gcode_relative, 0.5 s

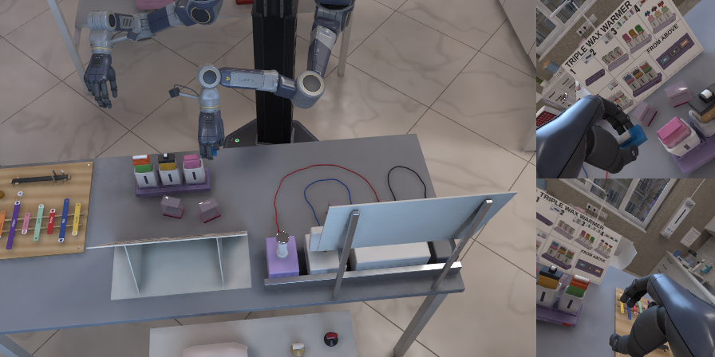R 433 -455 273, 31 13 -94, 95 -4 30, 49, tips 14 15 125, 23 79 125, 7 78 125, -10 40 66, -22 39 60. L 539 -133 198, 0 0 -100, -99 -13 0, 20, tips 16 -29 124, 24 -64 125, 6 -64 125, -10 -43 56, -22 -42 51. Base. Camera 1499 183 1520, -55 -8 -83, -12 99 -1

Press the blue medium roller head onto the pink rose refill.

T1 G91 G1 X-0.2 Y-0.1 Z0.0
T2 G91 G1 X5.1 Y-56.1 Z-9.3 A-0.2 B0.3 C4.1 S5.5
T2 M100 (thumb) -0.9 0.1 0.1
